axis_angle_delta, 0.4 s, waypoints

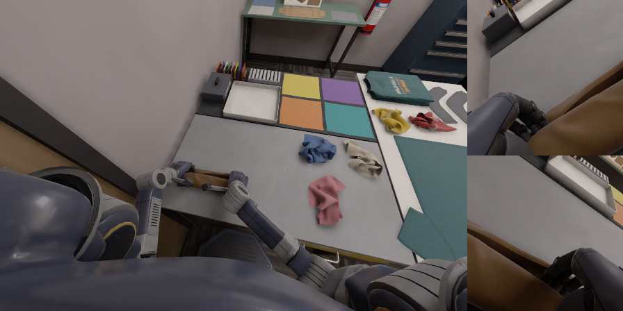R 356 76 780, 0 11 -99, 100 0 0, 48, tips 15 13 124, 21 75 125, 4 76 126, -13 70 122, -28 73 110. L 356 274 780, 0 -11 -99, -100 0 0, 49, tips 15 -13 124, 21 -77 126, 4 -77 126, -13 -73 122, -28 -75 110. Base. Head 12 58. Camera 99 15 1462, 52 11 -85, 21 -98 0

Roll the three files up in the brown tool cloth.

right position: 0.1 0.1 0.1; rotation: 0.55 -0.26 0.79 0.1; gripper: 6.0; thumb: 0.0 -0.3 0.0; index: 0.0 0.9 0.0; middle: 0.0 0.8 0.0; ring: 0.0 1.5 -0.1; little: 0.1 1.2 -0.1
left position: 0.0 0.0 0.0; rotation: -0.25 0.60 -0.76 0.1; gripper: 5.9; thumb: 0.0 0.2 0.0; index: 0.0 -0.6 0.0; middle: 0.0 -0.7 0.0; ring: 0.0 -1.1 0.0; little: 0.0 -1.1 -0.1
base: 0.0 0.0 0.0
head: -0.1 -0.1
